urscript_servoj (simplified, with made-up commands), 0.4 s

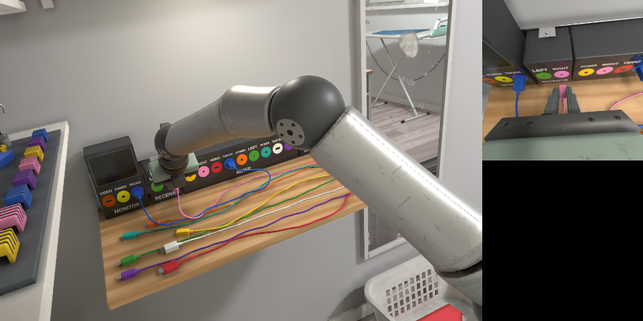R joints -26 40 -23 75 -12 32 40, 779 79 65, 63 -22 -74, -33 -94 0, 14. Torso joints 460. Base. Camera -17 473 482, 72 -57 -40, -66 -73 -15
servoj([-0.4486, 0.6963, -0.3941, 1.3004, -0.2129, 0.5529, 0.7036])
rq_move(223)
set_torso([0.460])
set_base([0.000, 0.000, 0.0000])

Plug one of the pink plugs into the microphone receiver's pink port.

servoj([-0.4026, 0.7413, -0.3667, 1.2098, -0.1934, 0.5850, 0.6704])
rq_move(255)
set_base([0.000, 0.000, -0.0001])
